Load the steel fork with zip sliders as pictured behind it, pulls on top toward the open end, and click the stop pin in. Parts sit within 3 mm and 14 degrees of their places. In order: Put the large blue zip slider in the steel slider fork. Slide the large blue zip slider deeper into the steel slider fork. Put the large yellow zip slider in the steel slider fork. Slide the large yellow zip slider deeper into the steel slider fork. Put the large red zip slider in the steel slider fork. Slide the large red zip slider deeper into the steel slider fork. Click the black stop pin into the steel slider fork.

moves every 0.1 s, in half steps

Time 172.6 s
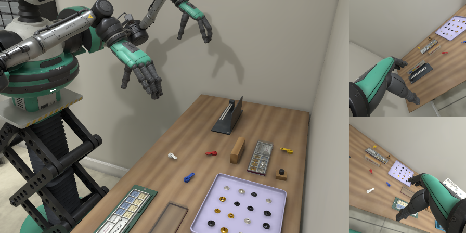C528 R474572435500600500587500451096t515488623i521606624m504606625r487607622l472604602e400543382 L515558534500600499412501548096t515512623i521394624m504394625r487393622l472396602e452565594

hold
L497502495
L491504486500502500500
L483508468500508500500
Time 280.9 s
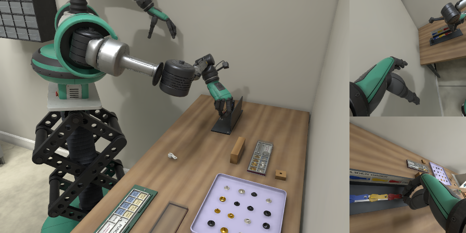C528 R547631511501600500557500418004t514537623i524552625m506559625r490543556l478542551e500572455 L482570601500600500400500500096t515512623i521394624m504394625r487393622l472396602e381516637

R499522498m499485493
Rt504521491i497491496m499487495
hold
hold
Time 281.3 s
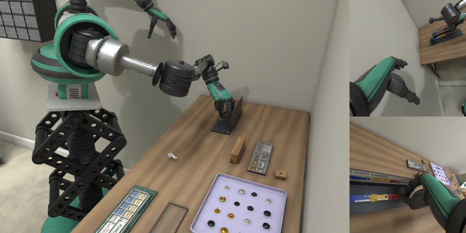C528 R547631511501600500557500418004t514537623i523552624m506560625r490543556l478542551e500572455 L482570601500600500400500500096t515512623i521394624m504394625r487393622l472396602e381516637

R496524497
R496526495
R496526495
hold
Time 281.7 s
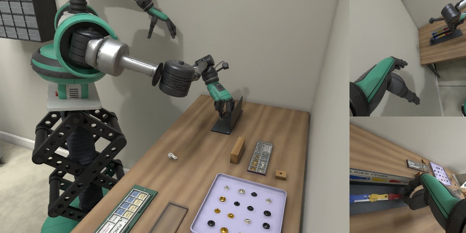C528 R547632511501600500557499418004t515537623i523552624m506559624r490543556l478542551e500572455 L482570601500600500400500500096t515512623i521394624m504394625r487393622l472396602e381516637

hold
R497508499
R500498500
R500498500
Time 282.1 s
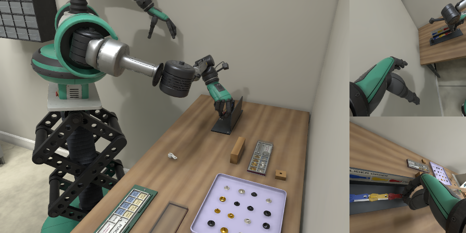C528 R547632511500600500557499418004t515537623i523552624m506560625r490543556l478542551e500572455 L482570601500600500400500500096t515512623i521394624m504394625r487393622l472396602e381517637

R500498500
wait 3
Rt501511496i499495498m500493497
Rt501500500i500500501m500499500
Rt500499500i500501500m500501500
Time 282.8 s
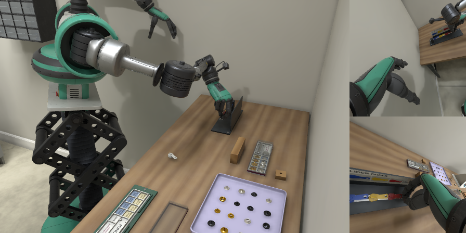C528 R547632511500600500557500418006t515535623i524553625m506560626r490543556l478542551e500572455 L482570601500600500400500500096t515512623i521394624m504394625r487393622l472396602e381517637

Rt500499500i500502500m500502500
Rt500498499i500502499m500502499
Rt500498500i500503500m500502500
Rt500497500i499504500m500503500
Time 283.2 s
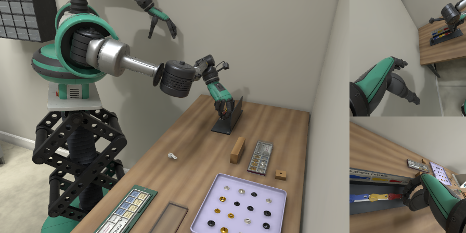C528 R547632511500600500557500418011t515533623i524556625m506563625r490543556l478542551e500572455 L482570601500600500400500500096t515512623i521394624m504394625r487393622l472396602e381517637

Rt500499500m500502500
Rm500500499
Rm500499500
R500498500i500499500
R500494500
R497482499
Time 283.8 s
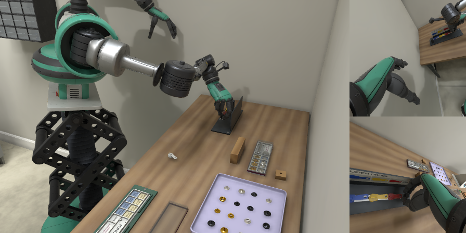C528 R547631511500600500557500418013t515533623i523558625m506564625r490543556l478542551e500572455 L482570601500600500400500500096t515512623i521394624m504394625r487393622l472396602e381517637

R493470499
R478456500
R455446499t500499501i501504500r500499502l500499501e504468480
R437438497i501505500r500498506l500499503e505448478
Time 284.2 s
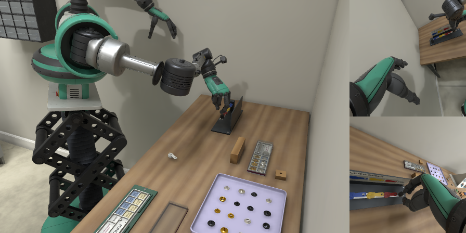C528 R543623511500600500557500418013t515532623i523558625m506564625r490543556l478542551e500569452 L482570601500600500400500500096t515512623i521394624m504394625r487393622l472396602e381517637

R428436497t500498501r500499505l500499503e506434480
R430442498i500503501r500499503l501498506e504440485
R444456498r500500502l500499503e503452488
R463472498r500500502l500500503e502468495
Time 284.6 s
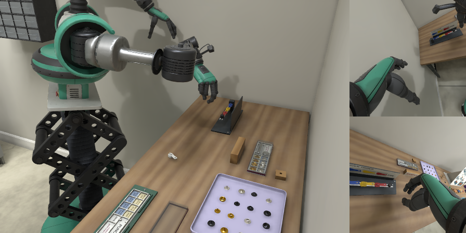C528 R530612511501600500557500418017t515531624i524563626m506564625r490541561l479539557e501557449 L482570601500600500400500500096t515512623i521394624m504394625r487393622l472396602e381516637

Rr500500502l500500502e501482497
Rr500500502
R500500500r500500502
Rr500500502l501500501
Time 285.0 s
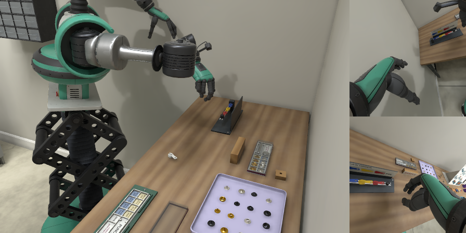C528 R528611511500600500557500418018t515531624i524563626m506564625r490541564l478539559e501555449 L482570601500600500400500500096t515512623i521394624m504394625r487393622l472396602e381517637

hold
Rr500499501
Rr500499501
hold
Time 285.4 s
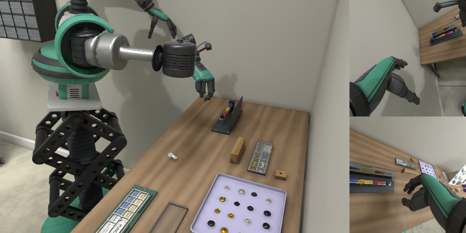C528 R528611511500600500557500418018t515531624i524563626m506564625r490540566l479539559e501555449 L482570601500600500400500500096t515512623i521394624m504394625r487393622l472396602e381517637

hold
hold
hold
hold
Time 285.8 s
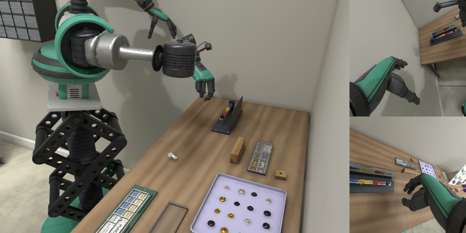C528 R528611511500600500557500418018t515531624i524563626m506564625r490540566l479539559e501555449 L482570601500600500400500500096t515512623i521394624m504394625r487393622l472396602e381517637

done
